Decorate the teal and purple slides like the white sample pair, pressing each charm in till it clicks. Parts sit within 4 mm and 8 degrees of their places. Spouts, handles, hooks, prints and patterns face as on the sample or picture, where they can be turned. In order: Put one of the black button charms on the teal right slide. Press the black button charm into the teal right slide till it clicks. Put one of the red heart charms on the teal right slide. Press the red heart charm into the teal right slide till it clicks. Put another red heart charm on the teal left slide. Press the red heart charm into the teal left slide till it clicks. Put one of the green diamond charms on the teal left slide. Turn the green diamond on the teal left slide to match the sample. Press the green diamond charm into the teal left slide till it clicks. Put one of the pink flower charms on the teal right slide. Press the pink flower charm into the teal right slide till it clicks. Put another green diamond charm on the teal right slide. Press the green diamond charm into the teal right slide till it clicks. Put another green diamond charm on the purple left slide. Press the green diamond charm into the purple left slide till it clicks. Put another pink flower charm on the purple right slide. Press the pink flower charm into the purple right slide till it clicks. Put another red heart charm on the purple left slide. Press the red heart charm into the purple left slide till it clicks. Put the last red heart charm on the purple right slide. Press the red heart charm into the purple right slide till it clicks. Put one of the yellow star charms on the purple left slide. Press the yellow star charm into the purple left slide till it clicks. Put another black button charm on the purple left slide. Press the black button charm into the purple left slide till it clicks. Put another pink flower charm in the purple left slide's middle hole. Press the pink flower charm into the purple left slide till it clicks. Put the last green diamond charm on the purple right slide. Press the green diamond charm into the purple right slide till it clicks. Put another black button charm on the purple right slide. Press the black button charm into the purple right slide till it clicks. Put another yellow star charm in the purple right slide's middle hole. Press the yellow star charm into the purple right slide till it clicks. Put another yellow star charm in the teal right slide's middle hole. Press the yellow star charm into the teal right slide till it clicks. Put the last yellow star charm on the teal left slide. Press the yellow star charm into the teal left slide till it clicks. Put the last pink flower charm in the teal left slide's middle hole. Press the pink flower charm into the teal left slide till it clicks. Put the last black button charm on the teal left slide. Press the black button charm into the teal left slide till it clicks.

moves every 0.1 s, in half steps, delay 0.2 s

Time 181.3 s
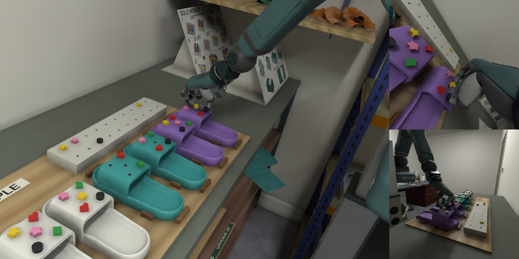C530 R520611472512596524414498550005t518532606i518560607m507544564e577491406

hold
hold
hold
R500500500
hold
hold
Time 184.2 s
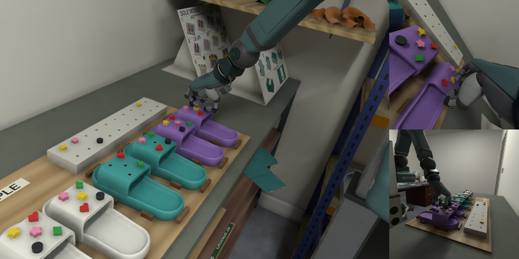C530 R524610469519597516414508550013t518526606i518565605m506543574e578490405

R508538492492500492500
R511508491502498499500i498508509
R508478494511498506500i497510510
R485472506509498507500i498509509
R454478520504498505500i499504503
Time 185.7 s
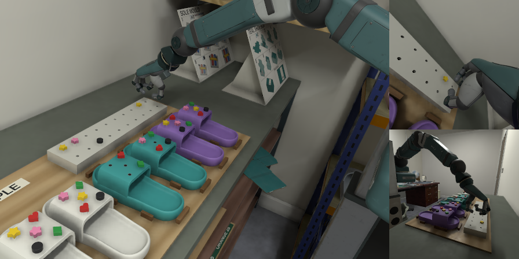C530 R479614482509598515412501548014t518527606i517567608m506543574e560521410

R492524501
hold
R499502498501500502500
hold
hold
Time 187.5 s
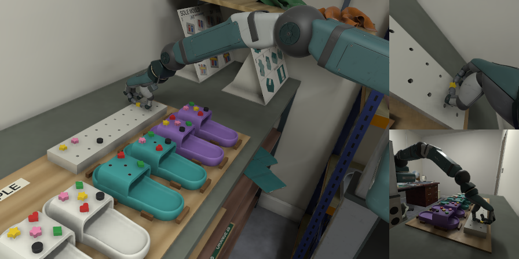C530 R475622483506599515413498550007t517530606i518560607m506543574e558532411

Rt500503499i500497499m500500497
Rt501503499m500500497
R500498500m500500497
R500492500m500500497
R502482499m500500497
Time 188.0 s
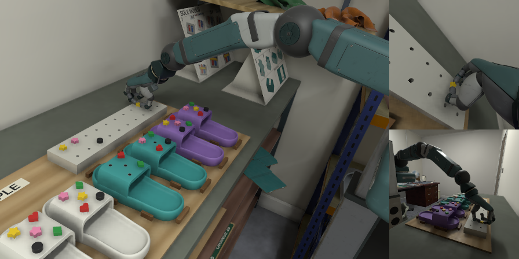C530 R475622483506599515413498550005t518532606i518561607m506543569e558532411

R503466497i501496499m500500497
R509452490498502501500
R524440474t500501499m500501498
R541436458t499500500i500498499m500501500
R556444443m500500501
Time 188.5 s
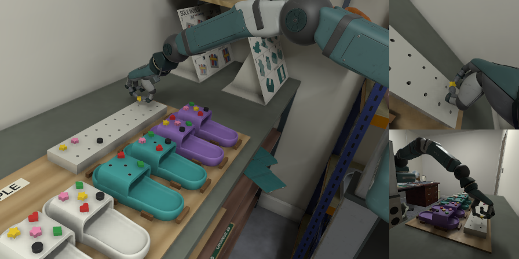C530 R478613481506599514414498551005t518533606i518560608m506544566e560520409

R565460433m500500502
R567476428t500501499
R570486426497500499500i500497499
R572494425t501503499i501496499
R570498426m500500499
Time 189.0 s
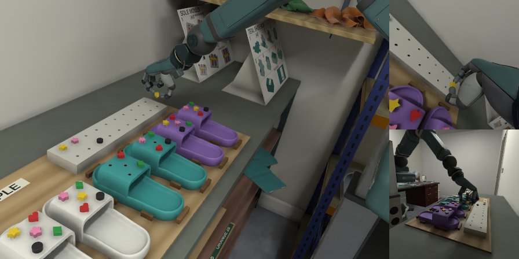C530 R494603464505599514414497551005t518532606i518561607m506544567e568494401

R564502431t500503499m500500498
R558506438497500499500
R545506452
R531506467t500502499
R515504485t500501499i500497499m500500501
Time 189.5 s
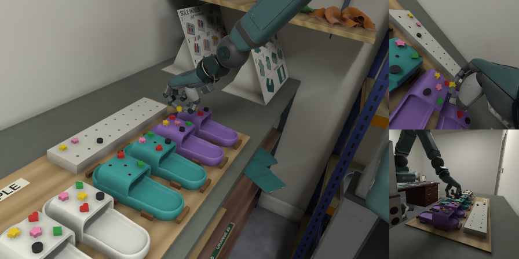C530 R509603447505599513414498550005t517532606i519560608m506544565e575483393

R504502494
Rm500500502
R500500500
B501500500
B509500500
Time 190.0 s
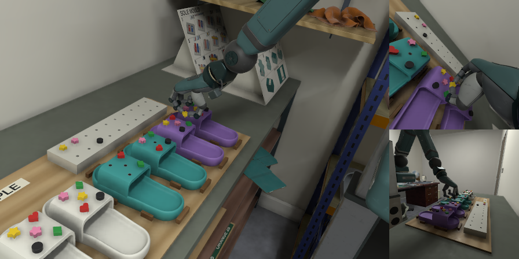C530 R511604445505599513414498550005t517532606i518560608m506544567e576482393

B524500500
B540500501
B550500503
B553501503
B547501503
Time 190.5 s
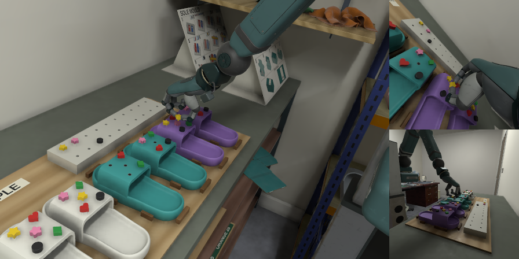C530 R504604434505599513414498551005t517532606i518560608m506544567e568482381

B535501501
B519500499
hold
hold
hold
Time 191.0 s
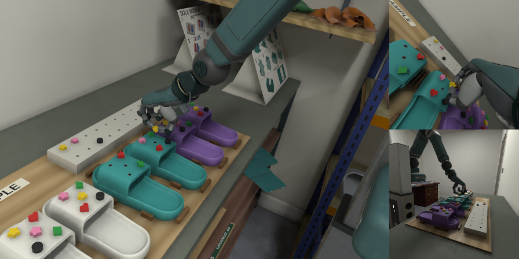C530 R494604420505599513414498550005t517532606i518560608m506544567e559482368

hold
hold
hold
hold
hold
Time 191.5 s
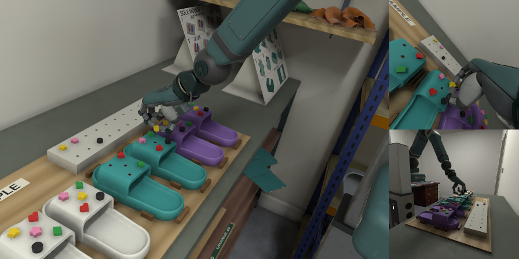C530 R495604421505599513414498550005t517532606i518560608m506544567e559482368

R498504496
R498510494
R498514496500500500500
R499514498
R500510500
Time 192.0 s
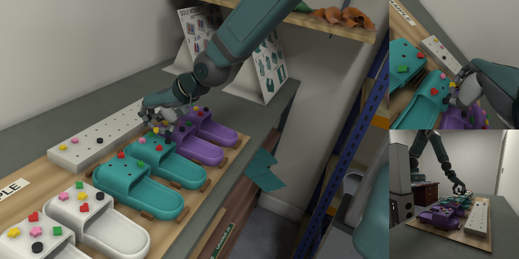C530 R495606420505599512414498550005t517532606i518560608m506544567e559483369

hold
hold
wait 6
R501504497498504501500
R501510497494508502500
R502512499493510505500
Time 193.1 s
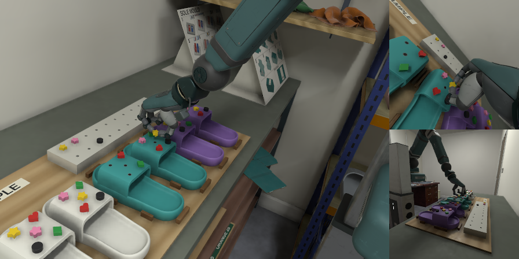C530 R495607420505599512414498551005t517532606i518560608m506544567e558483369

R502510499495510504500
R502510499
R500512500498502501500
R500514500
R500514500
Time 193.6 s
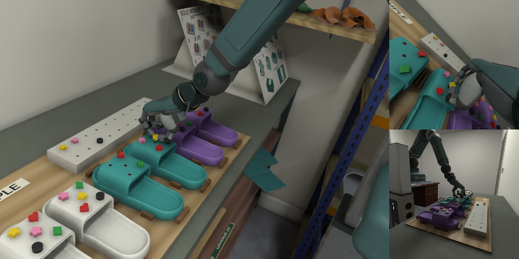C530 R495610420503600508417498556005t517532606i518560608m506544567e557485371

hold
hold
hold
hold
hold
Rt500501500i500499499
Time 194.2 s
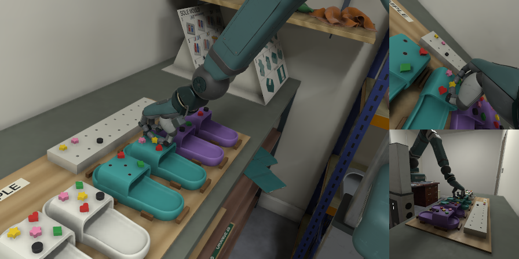C530 R495612419503600508417498556005t517532606i518559608m506544567e556486371

Rt499500500i500499500
Rt500498500i500502500
Rt500495500i499504500
Rt500493500i499508500m500500502
Rt500495500i499508500m500499504
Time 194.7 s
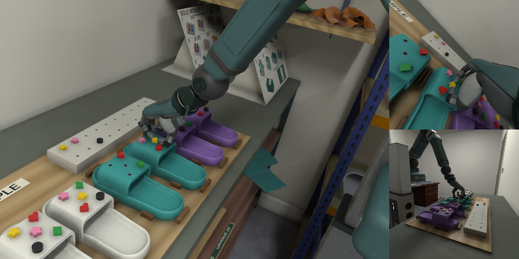C530 R495612419503600508417498556008t517530606i518561608m506544567e556486371

Rt500499500i499507500m500499505
Rm500500505
R500494500499500498500
R500480500496500495500
R508476492492500492500i500499500
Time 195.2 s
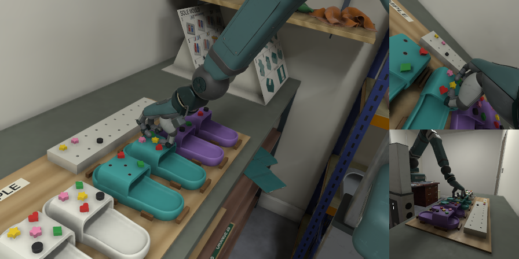C530 R495612419503600507417499556015t517527606i517570607m506543573e556486371

R522486480492500491500i500498500
R525498478492500492500i500497500
R516500487
hold
R500500500500500500500
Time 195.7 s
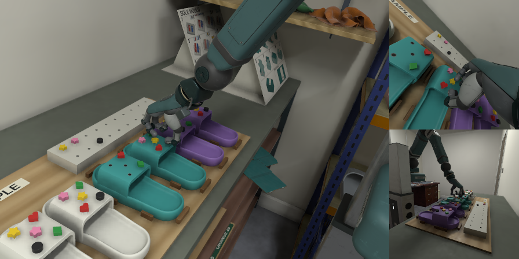C530 R499609416509600502418507557014t517527606i517568607m506544574e559482369

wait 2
R490498507509490500500
R481498512518480501500
R478498514522476501500
R479500511522478501500
R488508507515484500500
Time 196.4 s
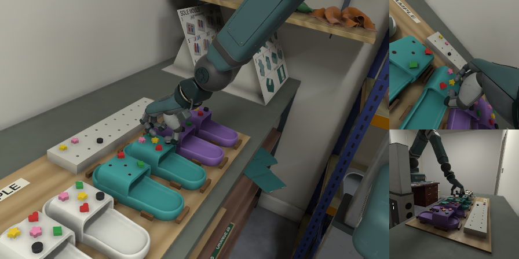C530 R497609418508599511413502549014t517527606i517567607m506544574e558483369

R496518502
R500520500
R500516500
R500508500
hold
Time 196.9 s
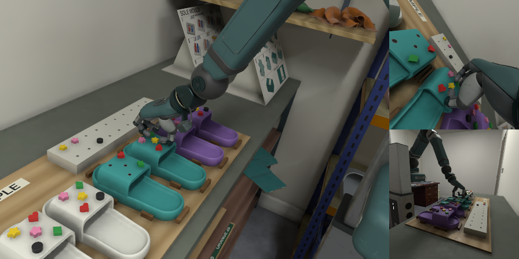C530 R494612419507598520409498541014t517527606i517567607m506544574e555486370

hold
Rt501504500i501495500
hold
Ri501495500
Rt500502500i500495500
Rt500502500i500495500
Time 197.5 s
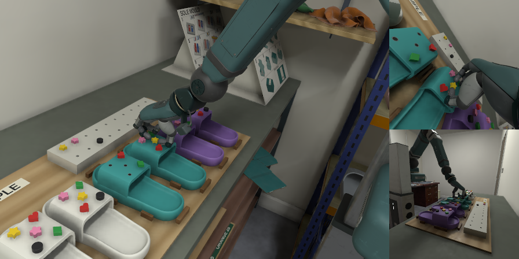C530 R494612419507598520409498541009t518530607i518563608m506544574e555486371

Rt500498500i499500500
Rt500500499i500499499m500500499
Rt500502498i501498498m500500497
hold
Rt500503499i500496499m500500497
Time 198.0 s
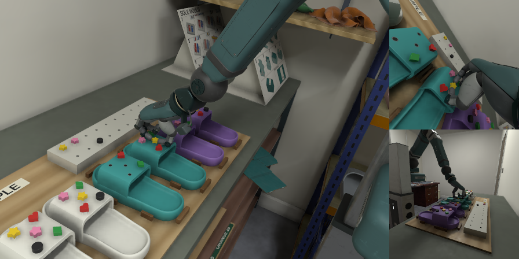C530 R494612419507598520409498541007t518530606i518561607m506544573e555486371

Ri500496499m500500497
Rm500500497
Rt500502499m500500497
Rm500500497
hold
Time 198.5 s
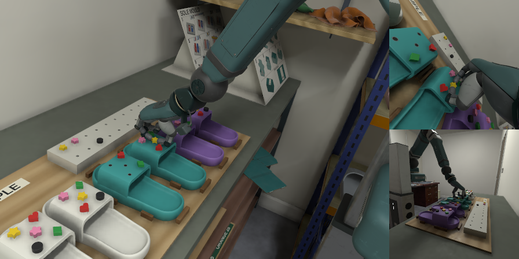C530 R494612419507598520409498541005t518532606i518560608m506544568e555486371

Rm500501498
hold
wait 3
R500500500496506502500
R500500500493512503500
R500500500491514504500
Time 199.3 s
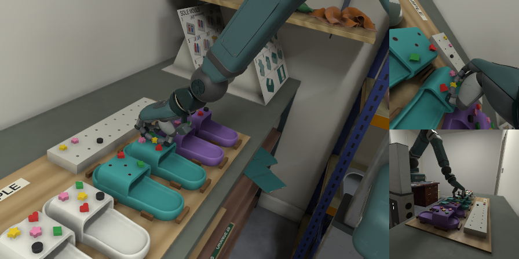C530 R494612419507598519409498542006t518532606i518560608m506545565e555486371

R500500500492514506500
R500500500492514506500
R500500500492512506500
R500500500494508502500
hold
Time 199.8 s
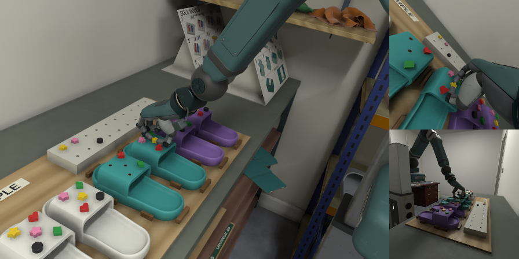C530 R494612419504599510415498553006t518532606i518560608m506545565e556486371

hold
Ri501497499
Rt500501500i500499500
Rt500499500i500501500
Rt500496501i500503499
Rt500494501i500505500
Rt499494501i499506500m500499504
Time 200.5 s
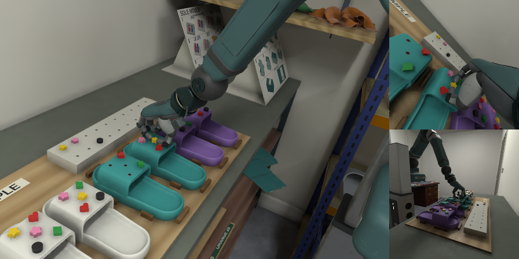C530 R494612419504600509416498554007t518531606i518562608m506545565e556486371

Rt499498499i499504500m500500506
Rt500500499m500500506
R500498500m500499505
R500486500498500496500
R504476498495500493500m500499502
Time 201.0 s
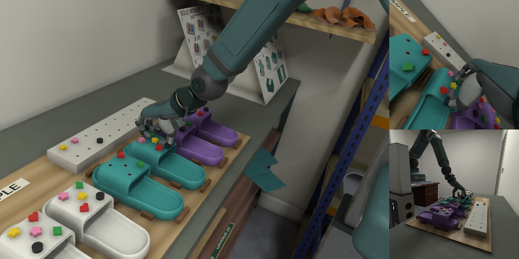C530 R494612419504600509416498554015t517526606i517567608m506544571e556486371

R516478491493500490500m500500501
R530492483493500490500
R524498485
hold
hold
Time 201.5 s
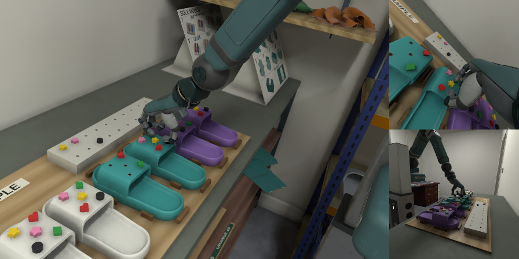C530 R498609417510599504416506554014t517526606i517567608m506543574e559483369

hold
R500500500
hold
hold
R500508500499500498500
R500516500497500497500
